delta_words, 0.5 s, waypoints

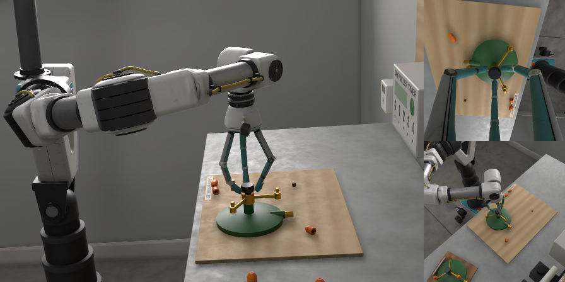R 34 616 1343, 0 100 1, -88 0 47, 36, tips 0 -24 199, 21 12 199, -21 13 200. Base. Camera 718, -3 35 94, 100 8 0

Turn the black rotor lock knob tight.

R left 1 ccw 74 open 1t500500500i500500500m500500500 B500500500
